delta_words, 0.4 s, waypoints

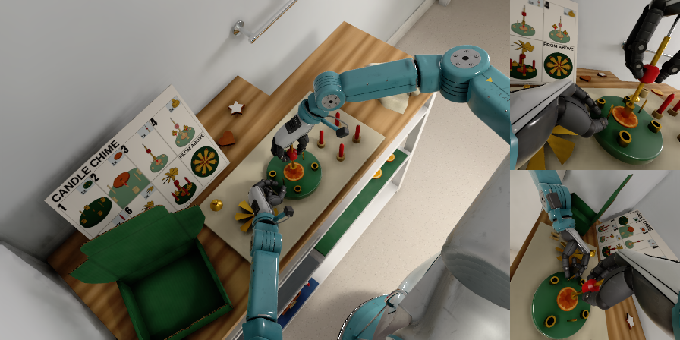R -30 1038 581, -1 100 0, -95 -1 -30, 19, tips 15 27 124, 24 61 125, 7 61 125. L -74 1137 533, 51 59 63, 76 2 -64, 3, tips 20 -33 123, 18 -59 123, 6 -44 73. Base. Camera 2027, -11 88 46, 99 12 0

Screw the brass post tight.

R left 1 down 1 cw 18 close 15t505532487i497485495m498484492 L right 1 down 20 near 4 tipnear 2 open 10t495506501i497493502m500500500 B500500500
